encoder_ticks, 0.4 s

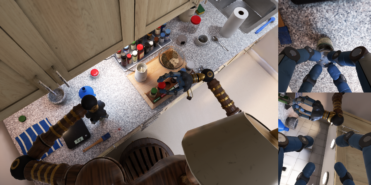R joints 97 44 -101 120 129 -68 -51, 477 -139 330, 0 100 0, 41 0 91, 67, tips 0 -43 179, 43 0 179, 0 43 179, -43 0 179. L joints 76 65 -107 135 61 -96 -62, 450 275 130, 0 0 -100, 55 84 0, 22, tips 0 21 177, 23 0 178, 0 -21 177, -22 0 178. Torso joints 522. Base. Camera 131 127 1333, 32 -12 -94, -25 -97 3
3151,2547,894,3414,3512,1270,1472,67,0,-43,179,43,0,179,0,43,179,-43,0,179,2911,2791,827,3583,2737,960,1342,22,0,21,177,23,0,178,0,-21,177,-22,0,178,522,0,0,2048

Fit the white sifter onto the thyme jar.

3151,2547,893,3413,3511,1269,1471,67,0,-43,179,43,0,179,0,43,179,-44,0,179,2912,2788,819,3578,2730,965,1339,7,0,16,175,14,0,173,0,-14,173,-13,0,173,522,0,0,2048
